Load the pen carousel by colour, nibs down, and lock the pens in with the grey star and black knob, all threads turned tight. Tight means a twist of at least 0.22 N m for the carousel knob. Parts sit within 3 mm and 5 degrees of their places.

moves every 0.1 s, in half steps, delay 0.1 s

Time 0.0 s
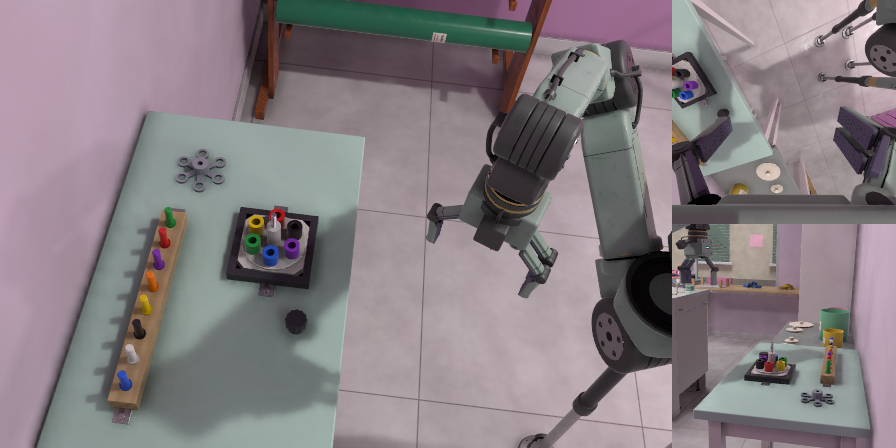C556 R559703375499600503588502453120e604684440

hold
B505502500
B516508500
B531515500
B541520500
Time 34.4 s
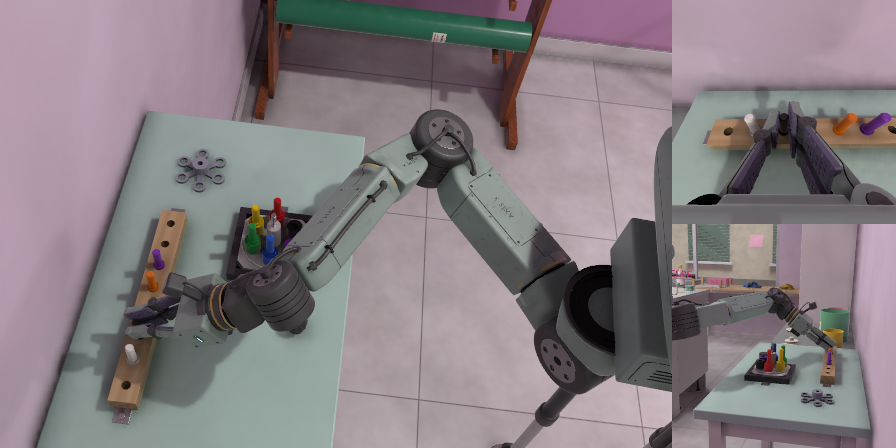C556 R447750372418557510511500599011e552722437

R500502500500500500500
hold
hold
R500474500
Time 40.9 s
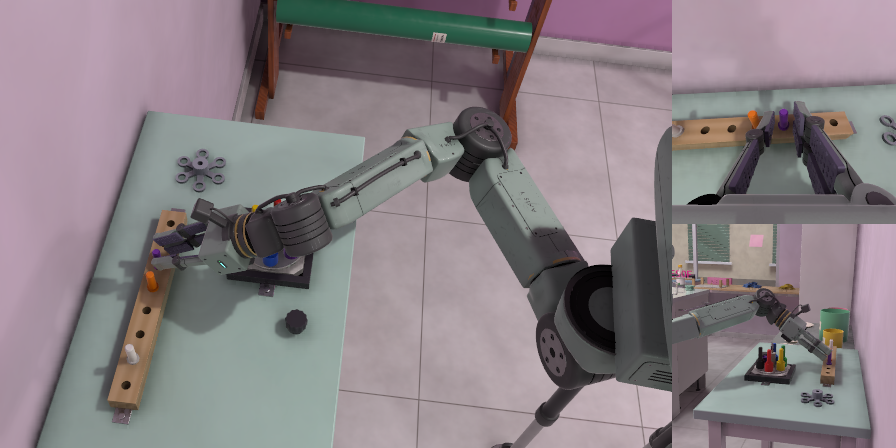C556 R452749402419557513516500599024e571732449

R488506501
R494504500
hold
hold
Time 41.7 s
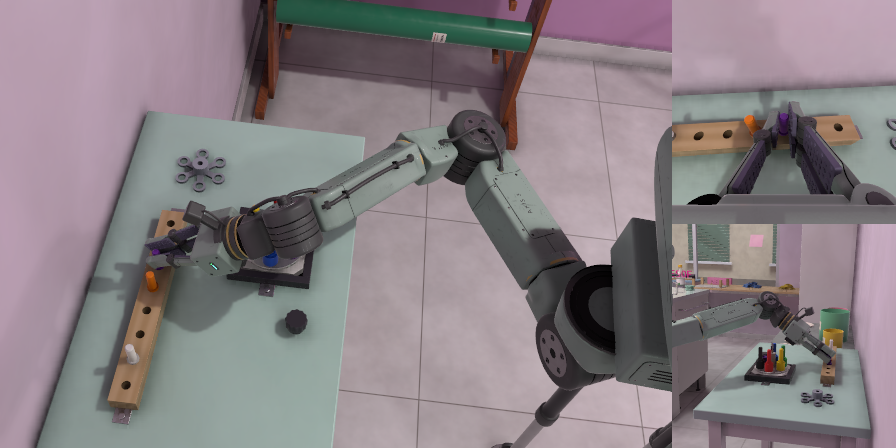C556 R449750402419556513516500599011e569733448

hold
R500474500
R502446500
R508416501500498500500
R516404501500496500500e512446497
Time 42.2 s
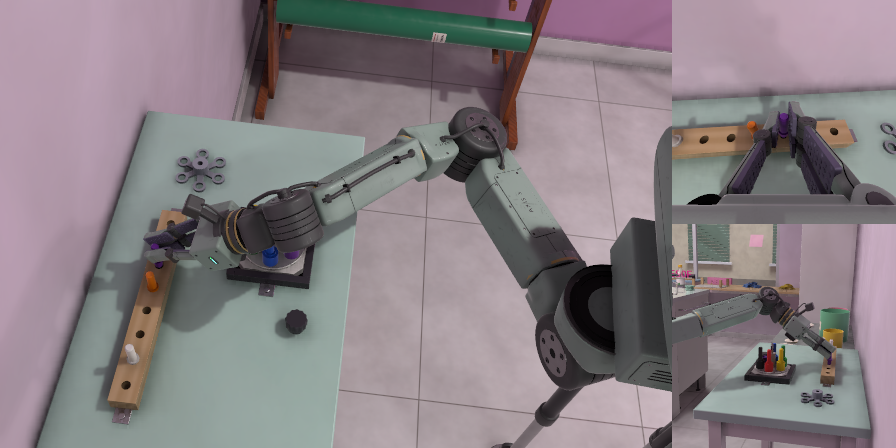C556 R450745402419556514516500599011e569730448

R544410507500494500500
R571434511
R593464517500496500500
R603488517500494500500
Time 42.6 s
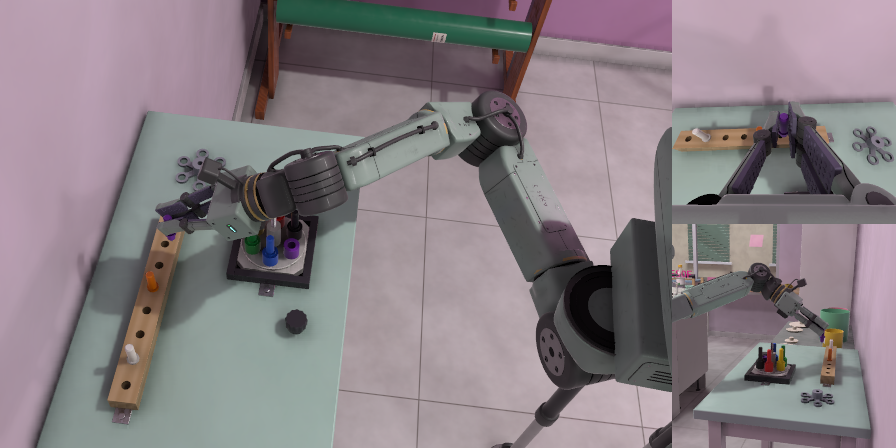C556 R458727403418556511513500599011e576722449

R607498518e598520525
R611502518500496500500e605522520
R609504518500496498500e601528513
R607508518500496498500e600536507
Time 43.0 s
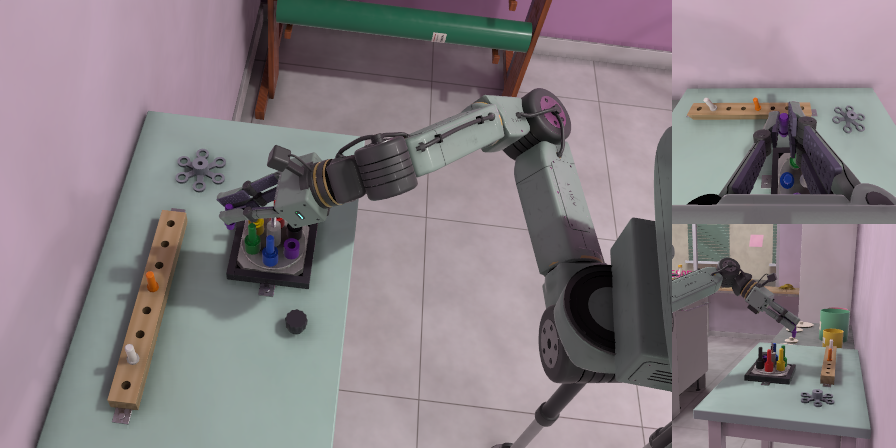C556 R481725407417556509510500599011e596725455

R587524514500496500500e586548502
R561544510500496500500e568556499
R532558506498496498500
R512554503
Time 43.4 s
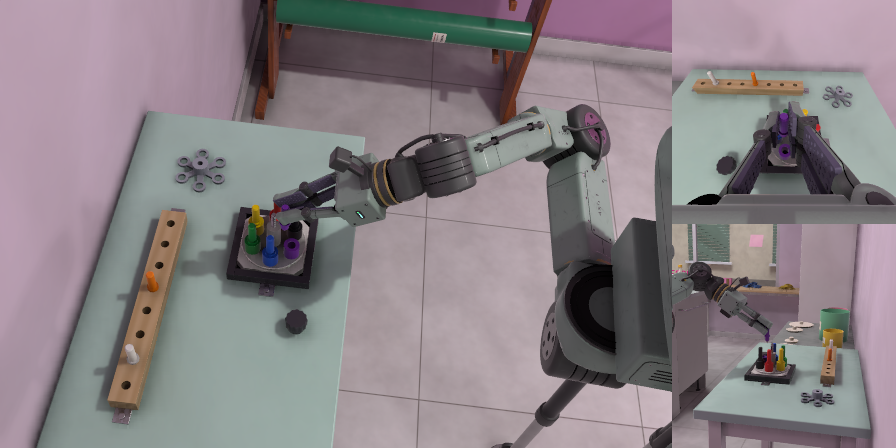C556 R500731410417556506507499600011e616738455

R502532498500498500500
hold
R500502500
hold
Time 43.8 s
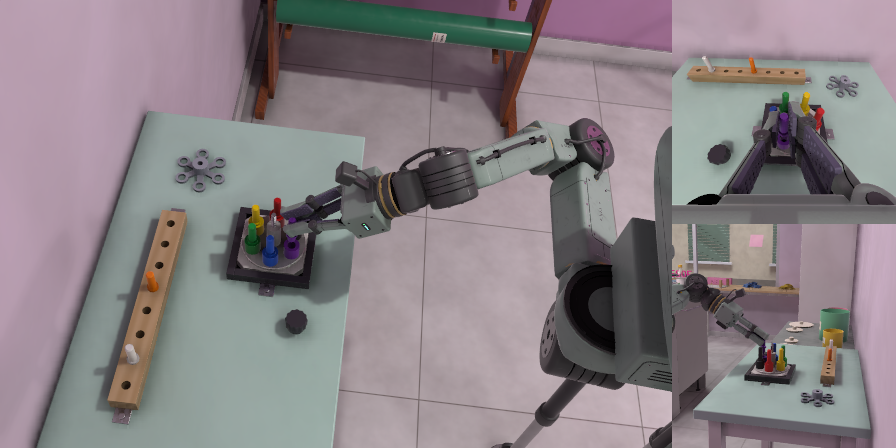C556 R501737410417556505506500600011e617741455

hold
R500508500
R500518500
R500524502
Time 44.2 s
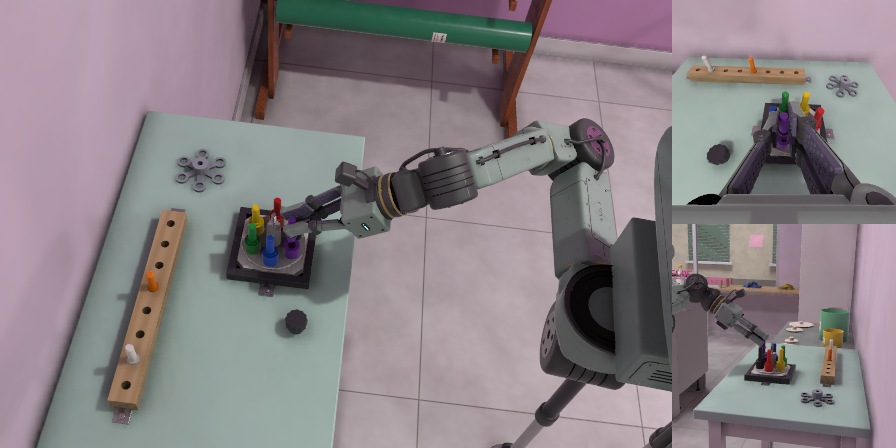C556 R501738410417556505506500600011e618743455

R500524502
R500524500
R500522500
R498514500
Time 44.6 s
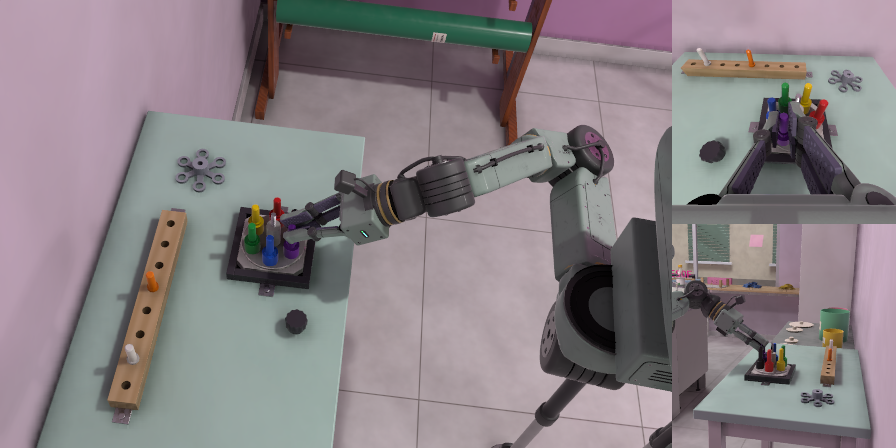C556 R501742410417556505506500600011e619746455

hold
R500502500
hold
R500502500500500500510
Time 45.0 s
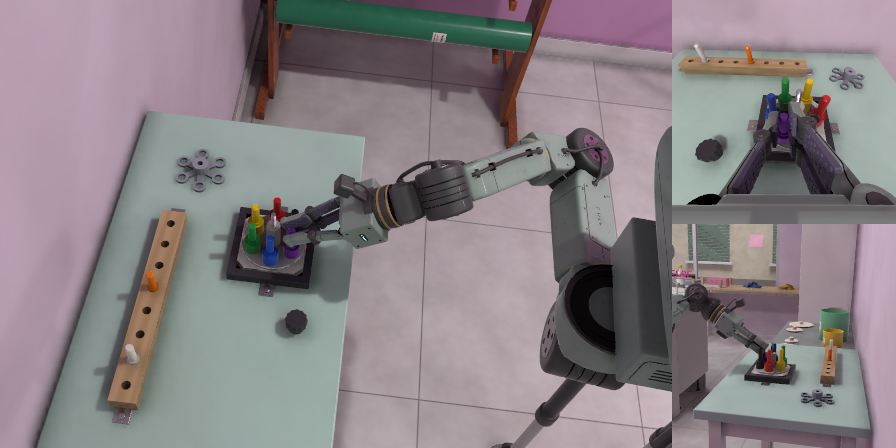C556 R501744410417556505506500600011e619747455

R500502500500500498508
hold
R500500500500500500500
hold
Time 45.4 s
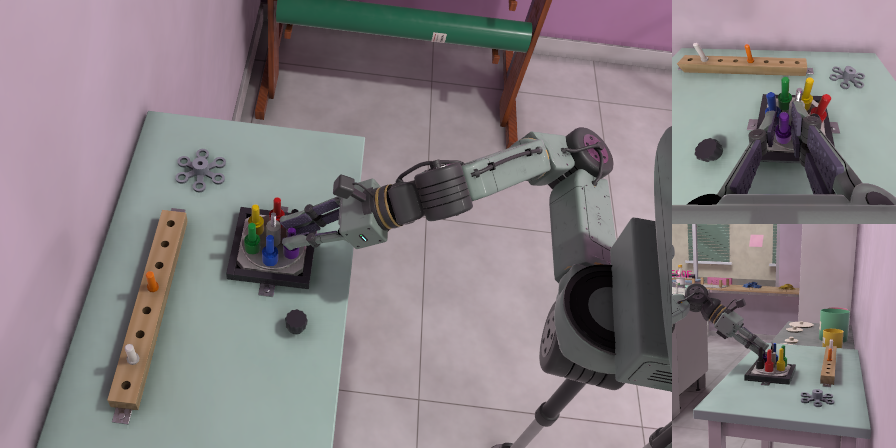C556 R501744410417556505506500600019e619747455

hold
R500476500e500474502
R498450500e490456503
R496430502
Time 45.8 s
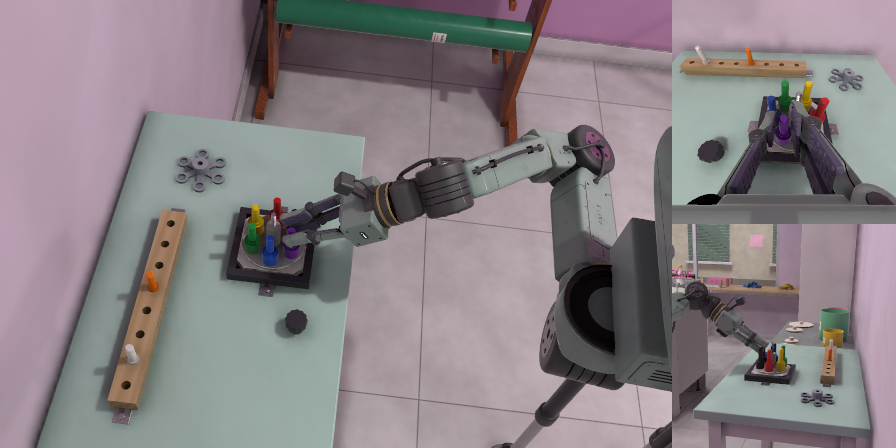C556 R501741410417556505506500600019e619745455

R491428507498502500521
R485448517496508494500
R476476524493516487500
R465502536489522483500
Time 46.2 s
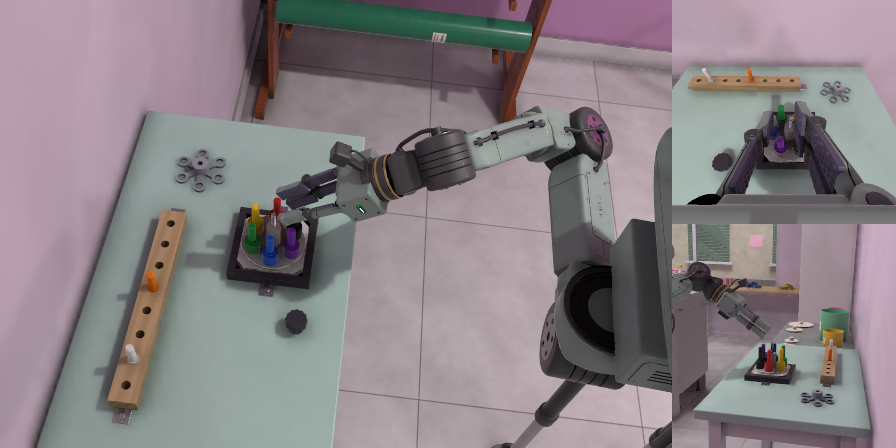C556 R497729414420560508512502599035e612732455

R457514545487526481500
R454522549487526479500e448456494
R455522547487528479500e448454492
R454522549487528479500
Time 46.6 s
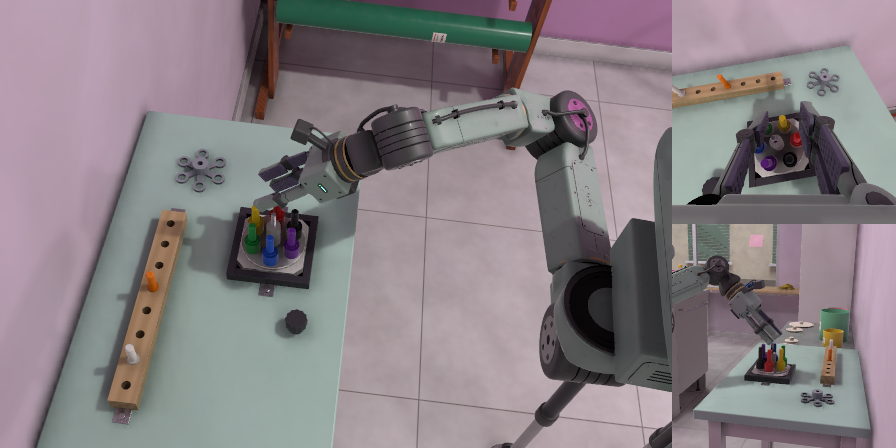C556 R488732423433572516531508595040e602723455

R454522549487528479500
R454520549489528479500
R452520549489528479500
R452522549487528479500
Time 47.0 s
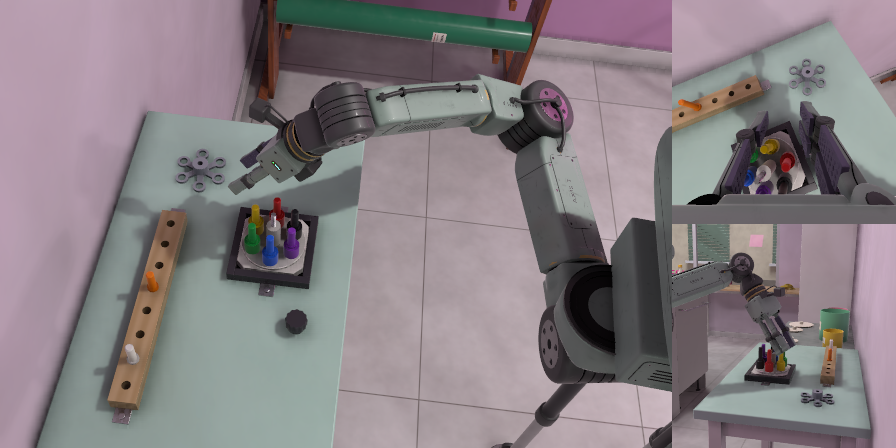C556 R480736432447582520548510587040e592719453

R455522547487528479500
R455520547487528479500e428480473
R454520549489528479500
R452520549489528479500
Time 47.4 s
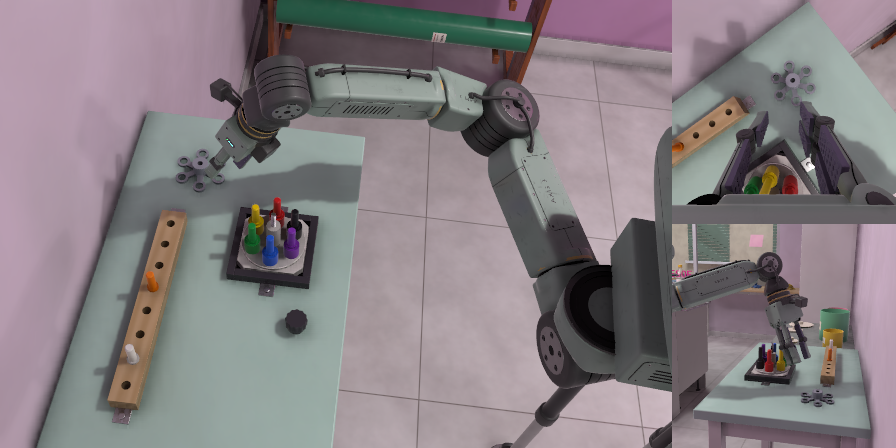C556 R470741442465591521566509574040e577715448

R455522547489526479500
R457522543489526481500
R461522539489524483500
R476524524493518485500
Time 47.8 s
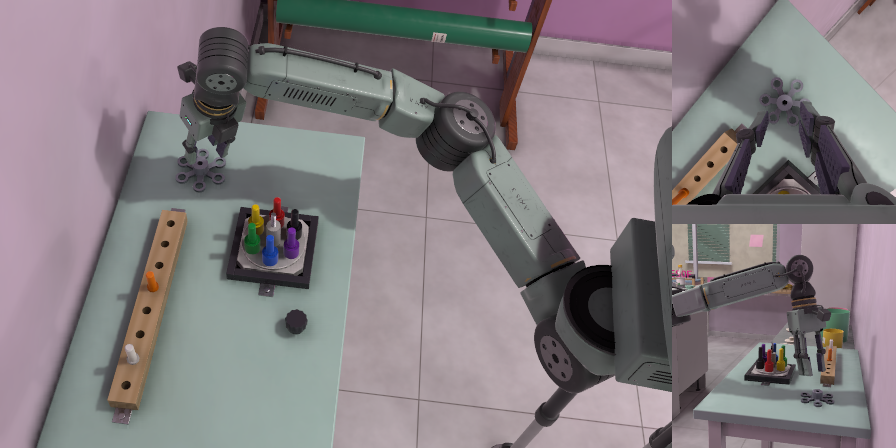C556 R460745453485597516582503558040e554714436

R489524513495514490500
R496516504
hold
R500502500502500500500
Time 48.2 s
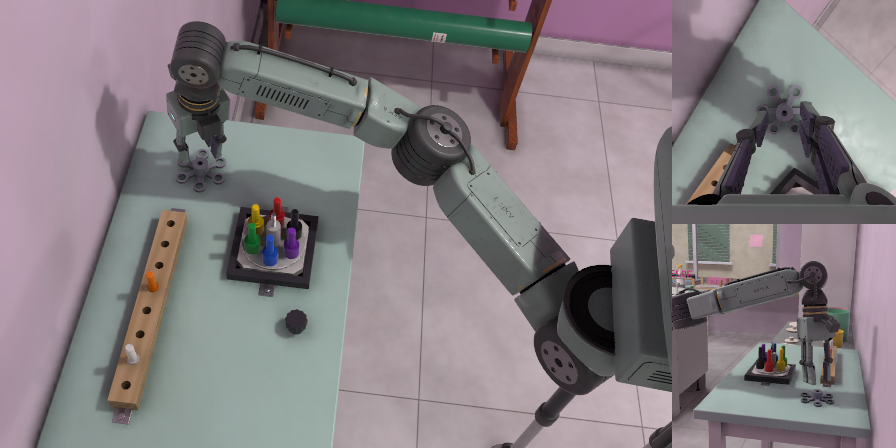C556 R458749454490599514585501553040e549715433

hold
R500504500
R500522500
R500542502e509516513
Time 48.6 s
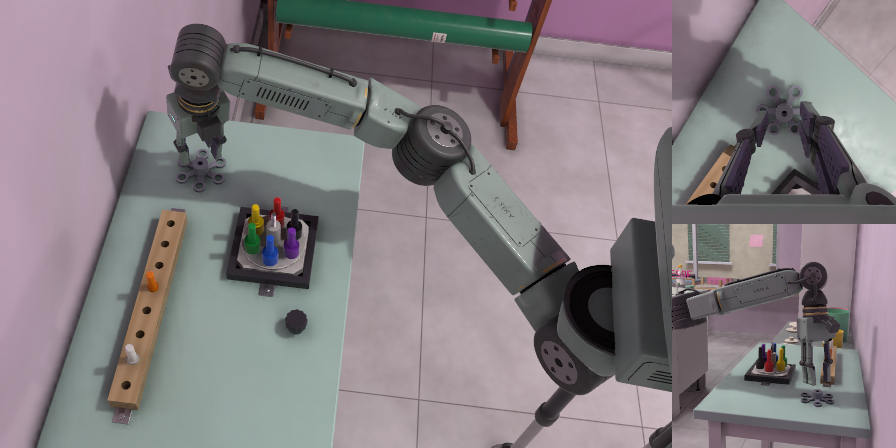C556 R458749454490598515585500552040e549715433

R500542502
R500528500500500500478
R502514500
R500508500
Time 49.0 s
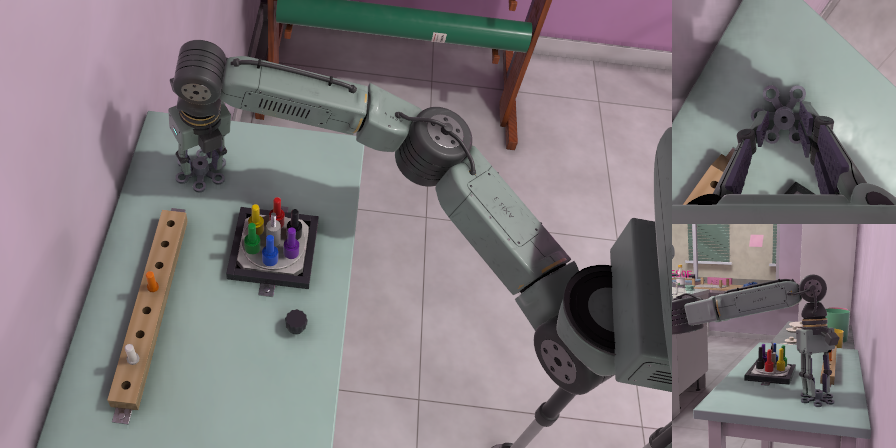C556 R458757454491598515585500553036e551719435

R500502500
hold
hold
R500476500500502500492
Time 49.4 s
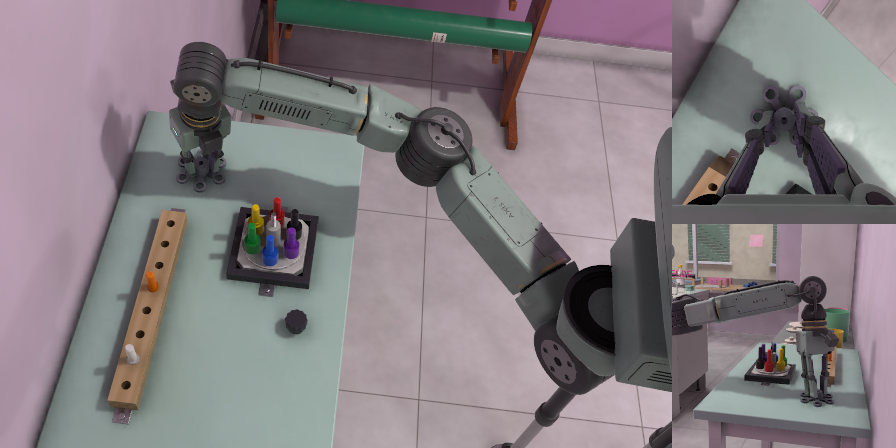C556 R458757455491598515585500553024e551719435

R504448496
R518424479500504500500
R533416462500506500500e522456502
R550428441500506500500e541458515
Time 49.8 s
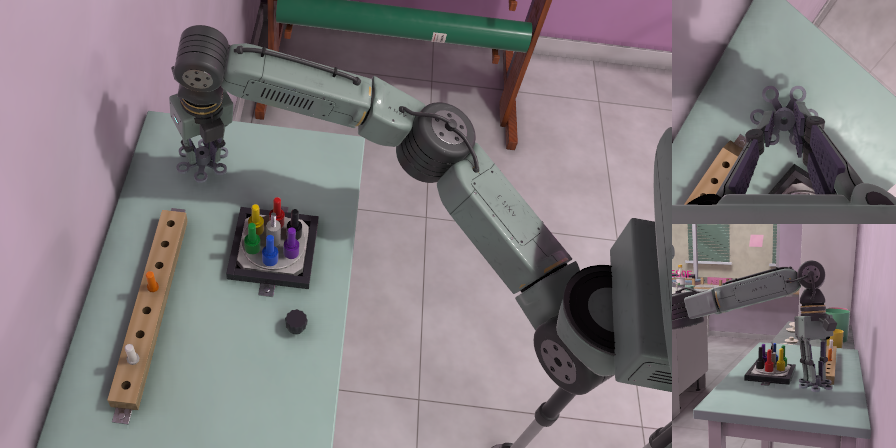C556 R462744451491598516587500550024e553713434

R561448426500506500500e552468524
R568466421498506498500e552480524
R570468417498506498500e547480519
R572468417498506498500e541480515
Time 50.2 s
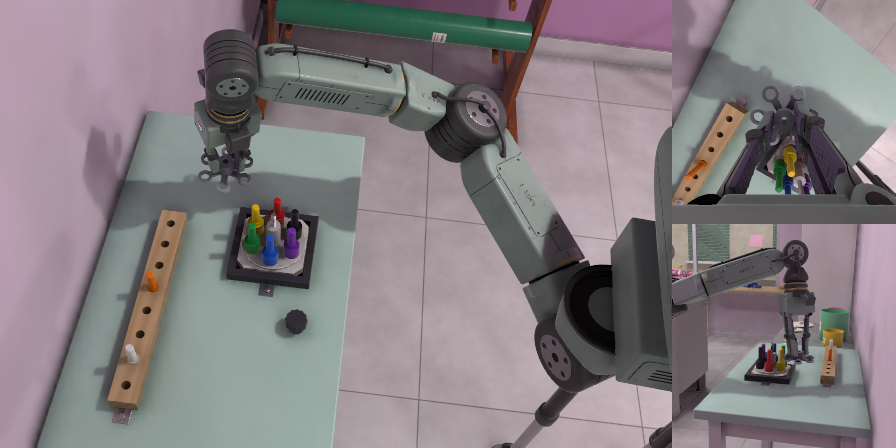C556 R475735435491598517589500546024e564707439

R570470417498506498500e537480511
R566474423498506498500e530482506
R557480430498506498500e524486504
R542498451498506498500e518496505
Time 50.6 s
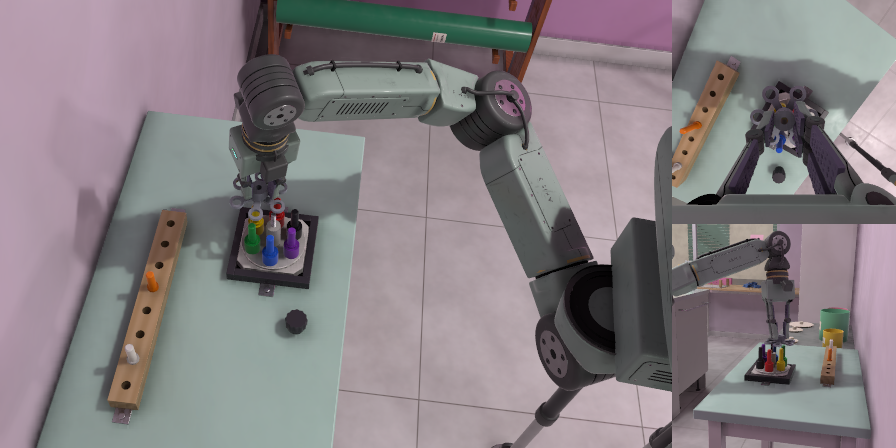C556 R489729419492598517591500543024e571703441

R522516474e510506507
R509518491
hold
hold
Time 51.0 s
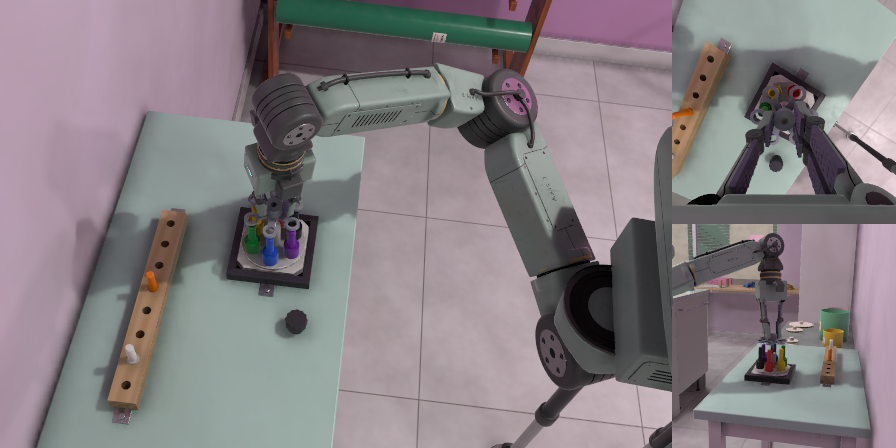C556 R492731415493598516591500541024e572704442

hold
R498508500
R498516500
R500520500
R500520500
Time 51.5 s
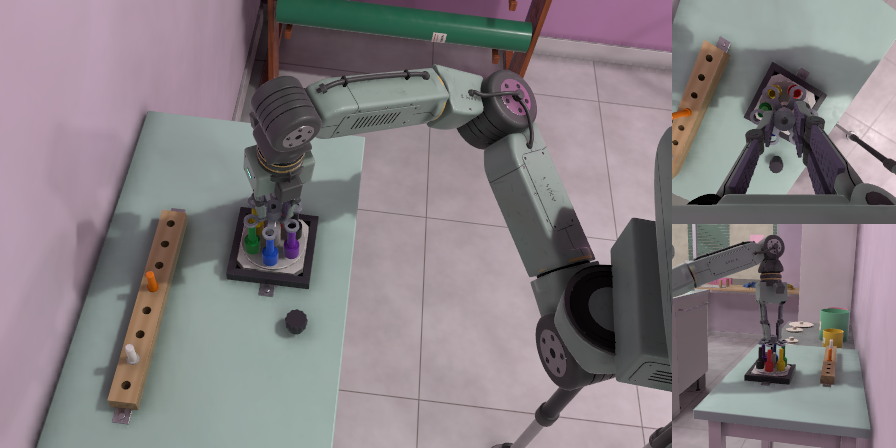C556 R491733415493598516591500541024e572705442

R500522500
R500524500
R500522500
R500520500
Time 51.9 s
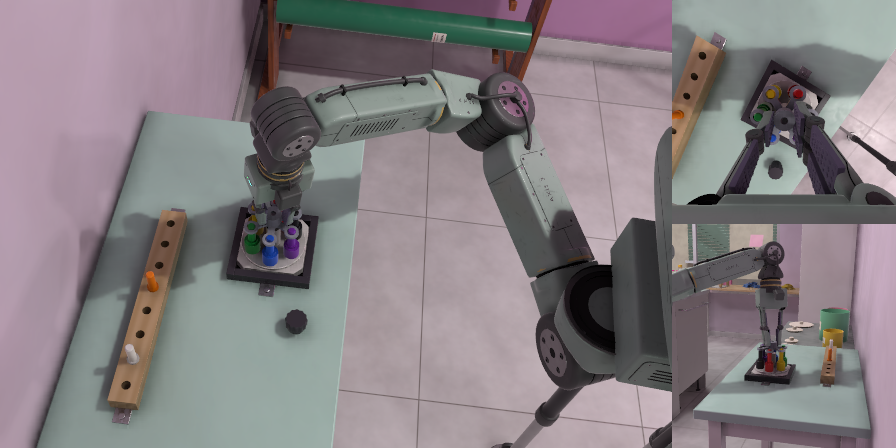C556 R492738415493598516591500541024e572707444

R500512500e504500502
hold
R500502500
hold
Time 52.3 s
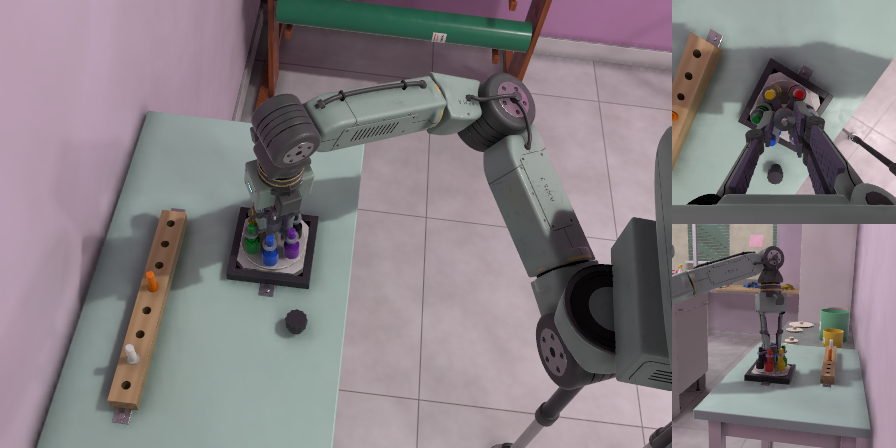C556 R492740415493598516591500541024e573708444

R500502500500500500510
R500502500500500500506
hold
hold
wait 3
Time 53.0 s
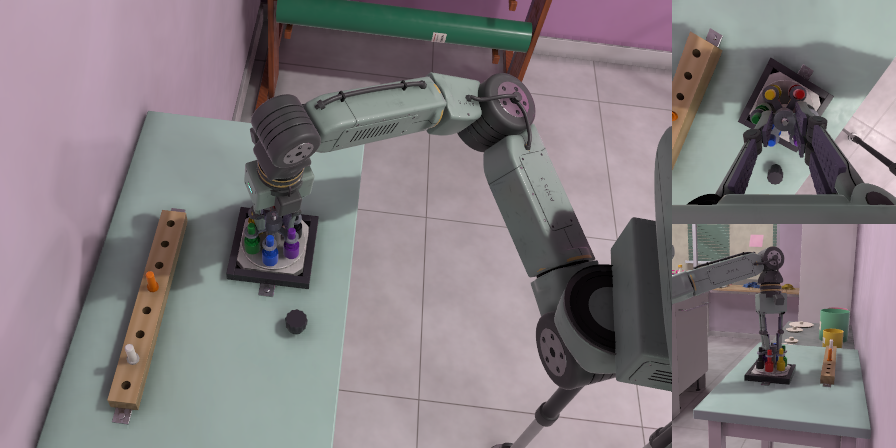C556 R491740415493598516591500541030e573708444

hold
R500476500
R500454500500500500516
R500446494
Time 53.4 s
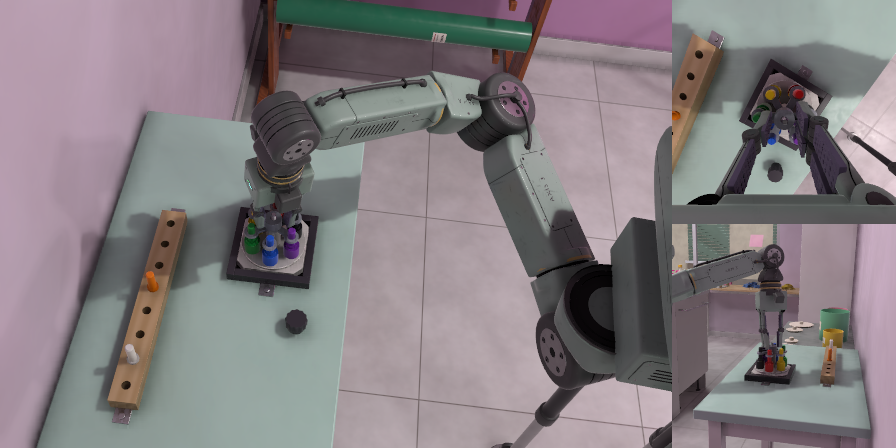C556 R492736415492598516591500541030e572706443

R503456486498498500500
R508482471496488498500e497488492
R515508453494478496500
R521528433492472493500e492512501
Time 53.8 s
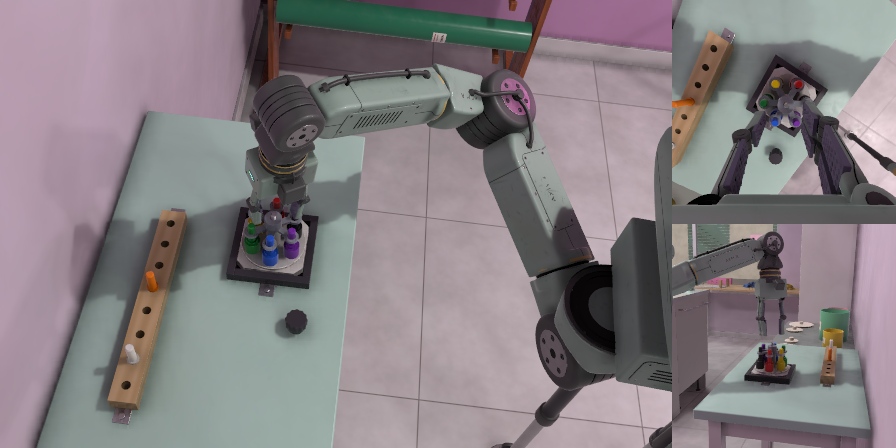C556 R493731411493599514589500546046e571704442

R524540421492468493500e498496498
R524544419493468491500e494498498
R526544418491466491500e484512499
R522544419489468491500e474526498
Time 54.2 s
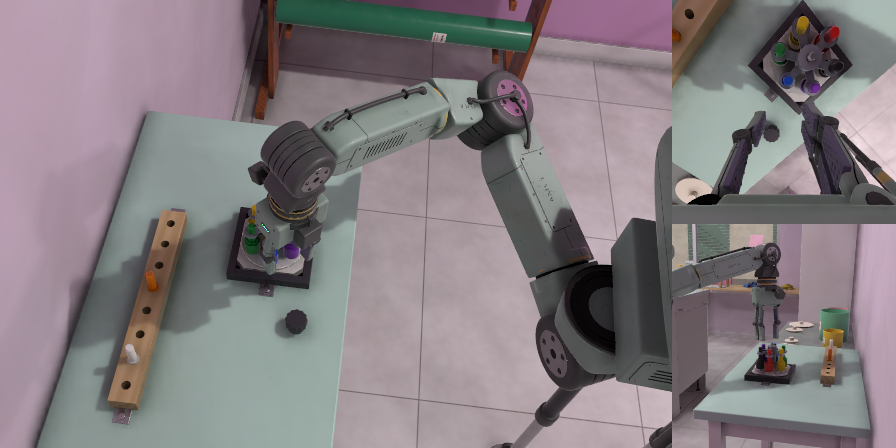C556 R498740392496600507573499568046e569705441

R521540429490470493500e474528498
R516536451492476495500e480528501
R508532473494482496500e486524503
R503522490
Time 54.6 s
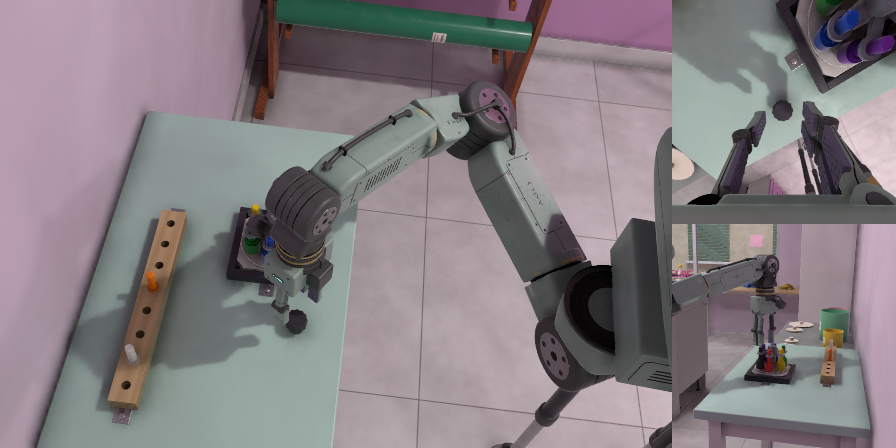C556 R502748381499600501560500580046e565711441

hold
hold
hold
R500522502
R502542502
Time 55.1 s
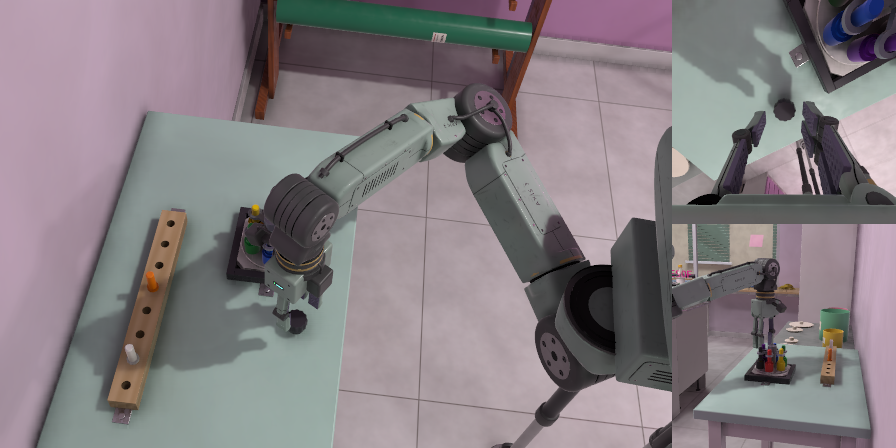C556 R502749381500600500559500580046e564712442

R502544502
R500528500500500500478
R500514500
R500506500
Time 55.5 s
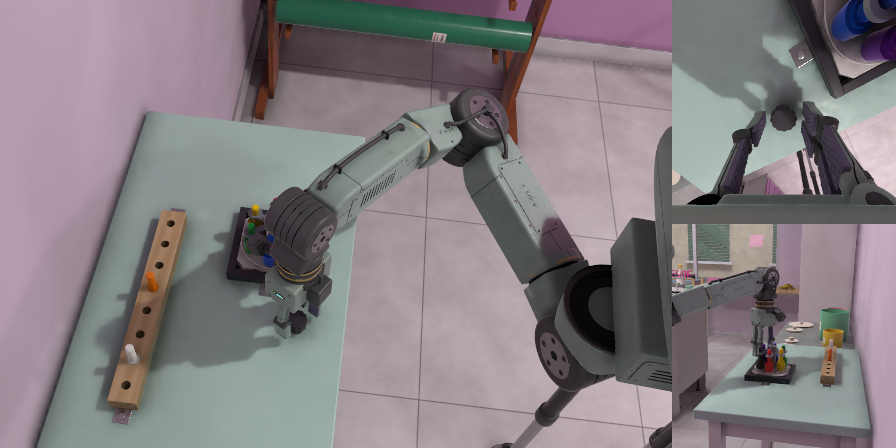C556 R502757381500600500560500580042e564716443

Re504494500
hold
hold
R500478502500496500500
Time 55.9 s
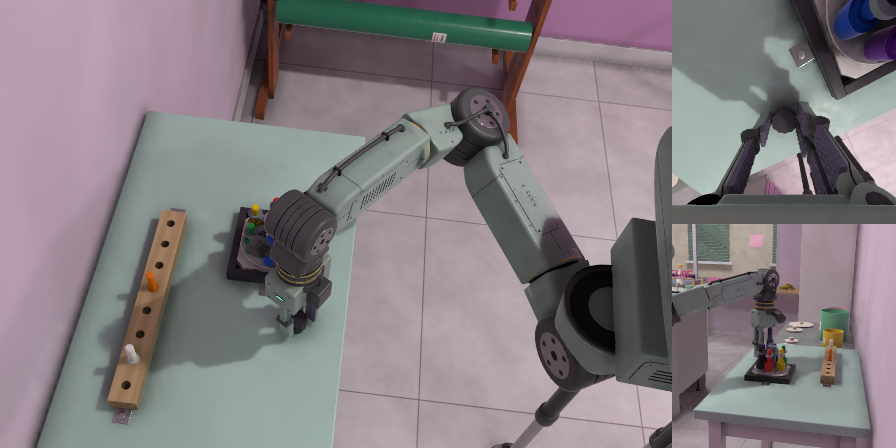C556 R502757381500600501560500580032e565715443

R500454504500492500490
R495432518500486500500e504476494
R487422537500478500500e517456493
R482428561500474500500e526454496
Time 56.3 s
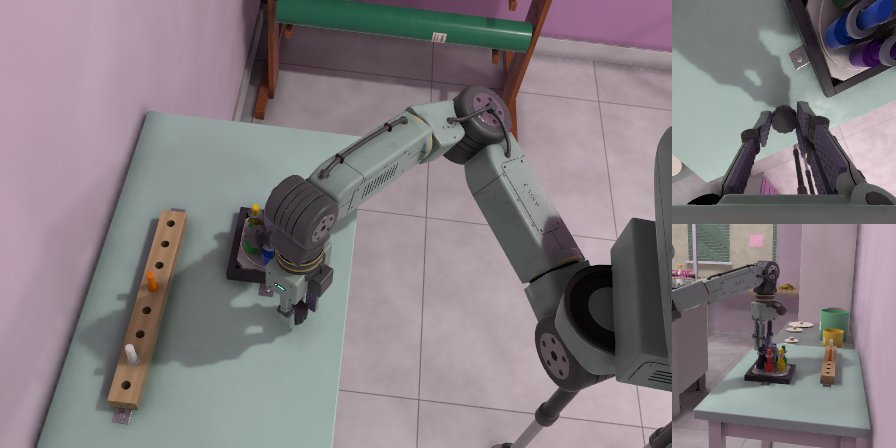C556 R501747384500600500553500585031e566710442

R476444579500474500500e524474502
R474458588500474500500e516496505
R474464588502474500500e510496503
R474464588502476500500e516476495
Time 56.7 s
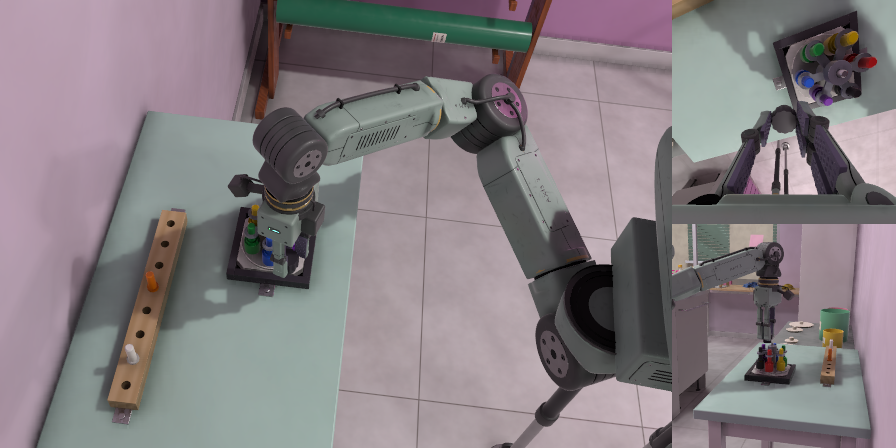C556 R496735400500600500535500593031e570706442

R476470577502480502500e513472493
R482484557502484502500e506490498
R489500535502488500500e502504502
R495506516502492500500
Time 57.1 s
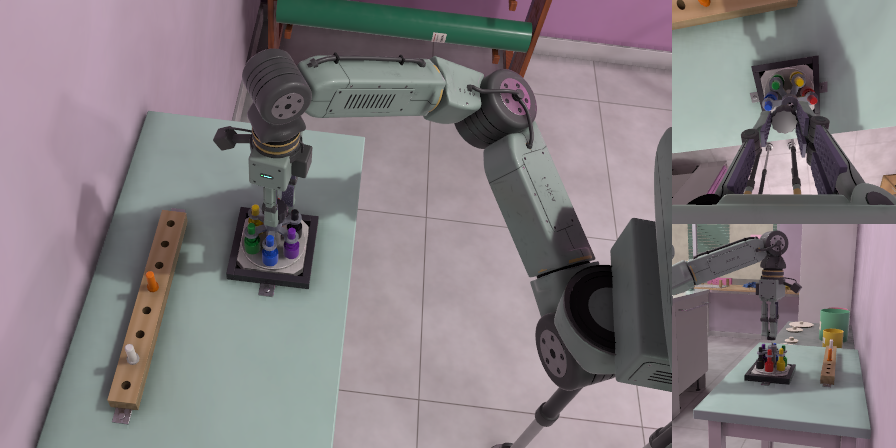C556 R492730414499600500523500597031e571703441

hold
hold
hold
R500506498
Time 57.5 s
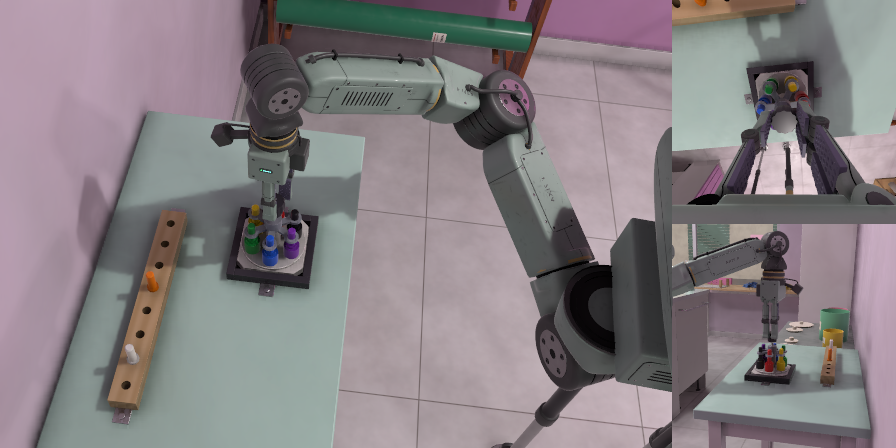C556 R492730416499600501520499598031e571704442

R500510496
R498512498
R498512500
R500508500
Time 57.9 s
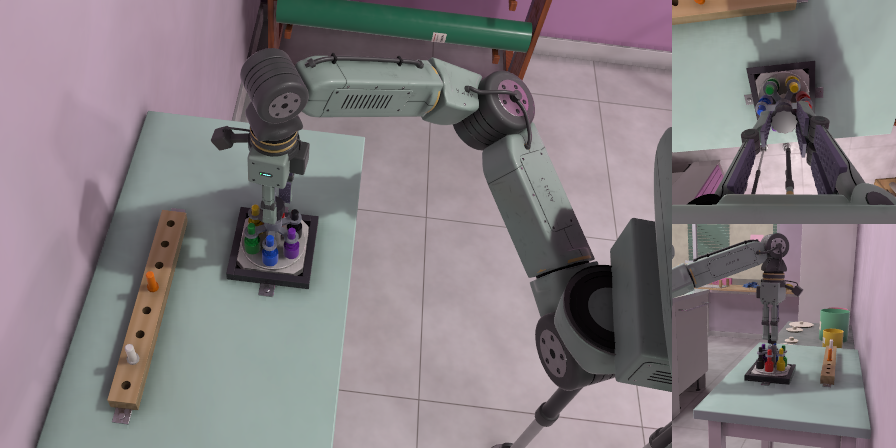C556 R491732416499600501520499598031e571705442

hold
hold
R500504500500546500500e506486496
R500504500500592500500
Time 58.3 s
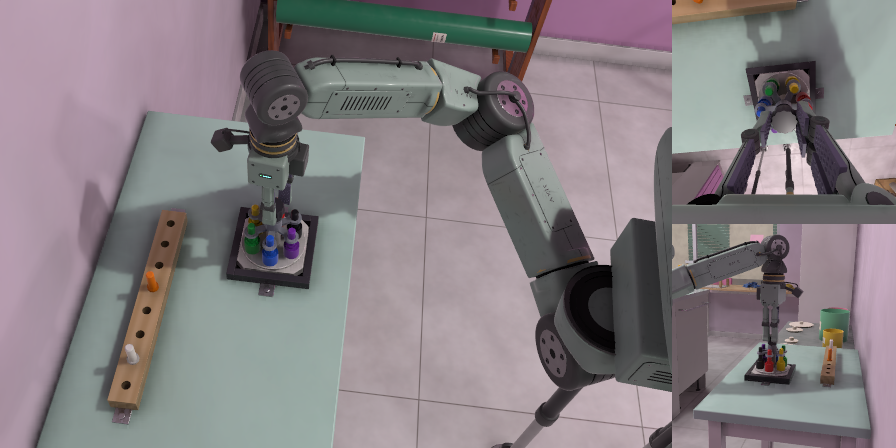C556 R491733416499600501522499597031e571705442

R500504498500614500500e515468491
R500504498498616500500
R500504498498614500500e517466489
R500504500500616500500e511478493
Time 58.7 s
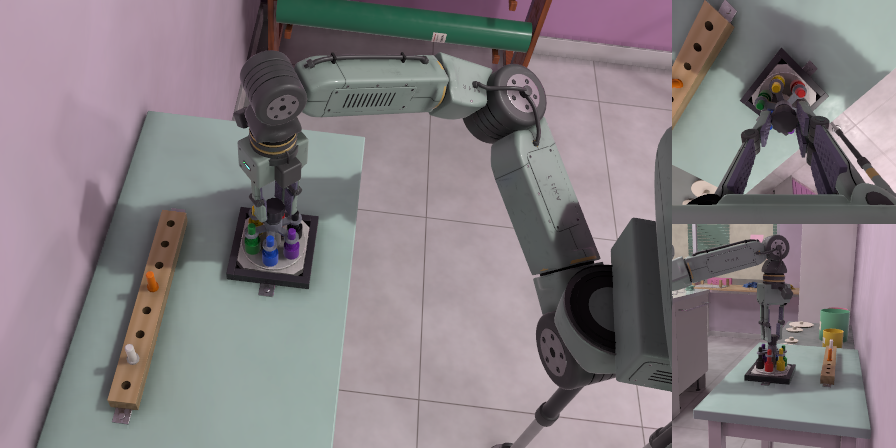C556 R492733416500600501591500542031e574698440

R500504500500616502500
R498504500500614502500e502502502
R498504498500616502500
R498504498500614502500e500506502
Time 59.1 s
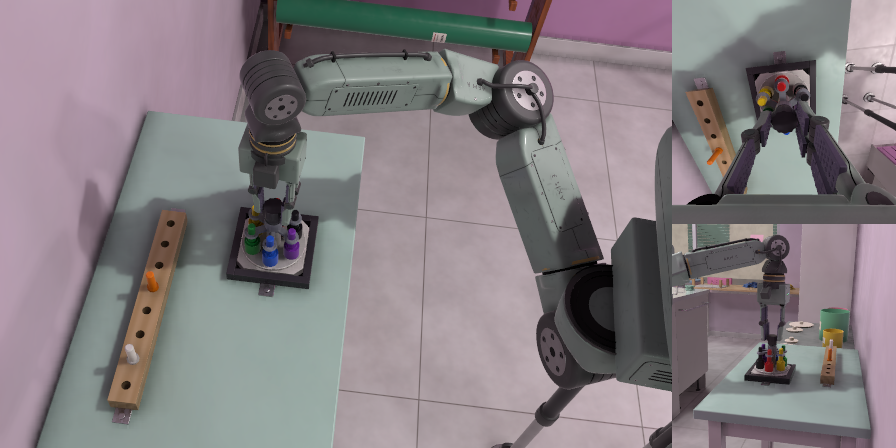C556 R492733416500600500595500470031e575696439

R498504498500614502500
R498504500500616502500e500506504
R498504500502616502500
R498504500502616502500e500504502
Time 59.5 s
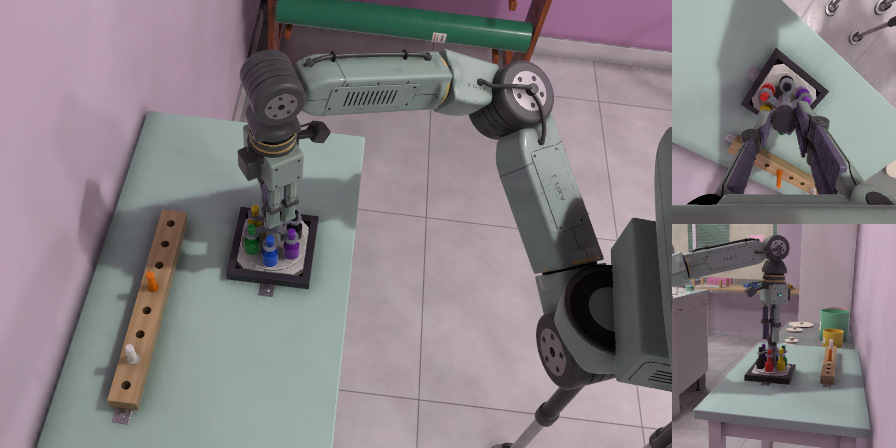C556 R492733416501600500541500409031e575696439

R498504500502614502500e500504502
R498504500502616502500e498512506
R498504500502614502500
R498504500502614500500e498504502
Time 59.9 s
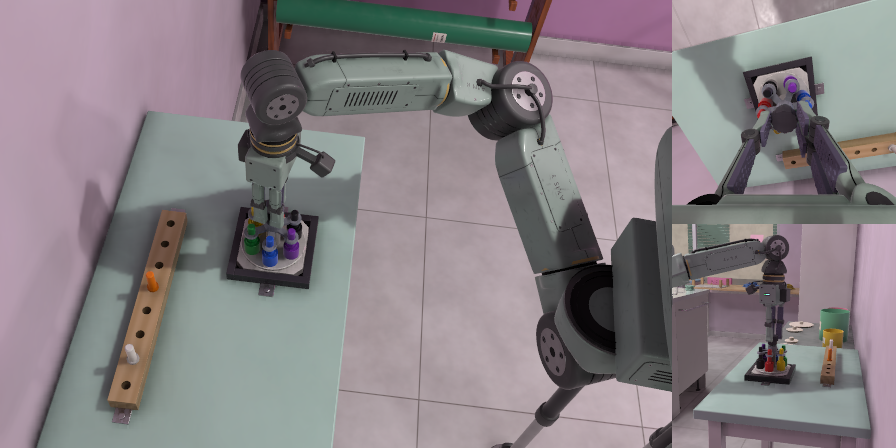C556 R492733415500600500452500412031e575697440

R498504500502616500500
R498504500502614500500e500496498
R498504502502614500500e500498498
R498504502500616500500e496508502
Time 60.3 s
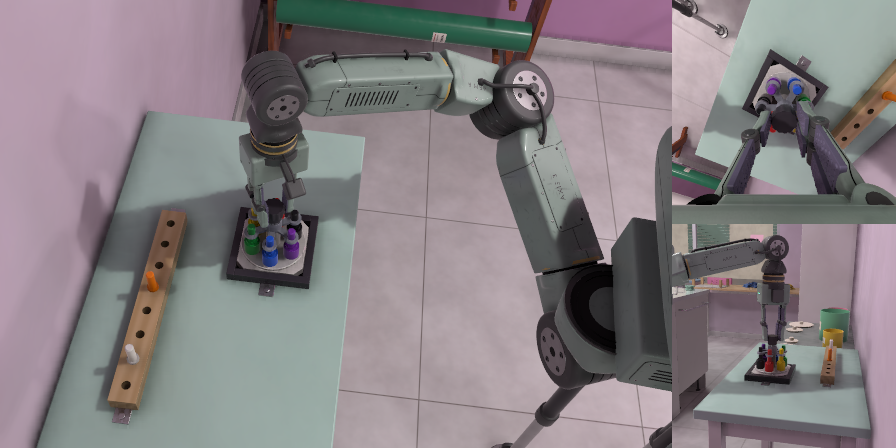C556 R492733415500600500402500478031e575697440

R498504502500614500500
R498504502500614500500e500496498
R498504502500616500500e500498500
R498504502500608500500
